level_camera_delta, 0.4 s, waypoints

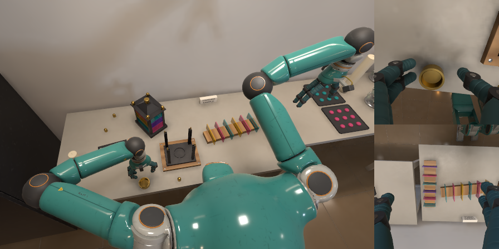R 499 546 538, 0 100 0, -96 0 -27, 126, tips 0 -75 146, 12 74 147, -12 74 147. L -175 899 384, -1 100 -1, 96 1 27, 62, tips 0 40 145, 12 -39 147, -12 -39 147. Base. Camera 953, 2 80 59, 100 -3 0

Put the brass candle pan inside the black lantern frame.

R500500500 L504505472500501500500t500500500i500500500m500500500 B500500500
